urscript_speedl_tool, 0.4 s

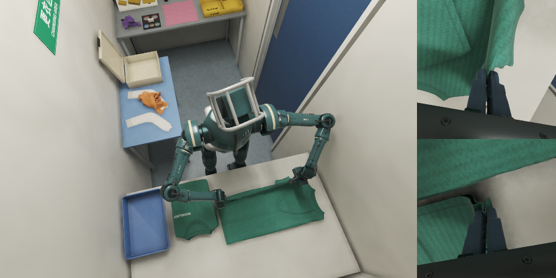R 26 1444 170, 0 100 0, -21 0 98, 4. L 519 1366 292, -1 100 1, -22 -1 98, 4. Base. Camera 1505, -3 92 40, 100 3 0

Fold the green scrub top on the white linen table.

speedl(in_tool([0.000, -0.033, -0.003, 0.00, 0.00, 0.00]), a=5) # right
rq_move(240) # right
speedl(in_tool([-0.001, -0.125, 0.005, 0.00, 0.00, 0.00]), a=5) # left
rq_move(240) # left
set_base([0.000, 0.000, 0.000])
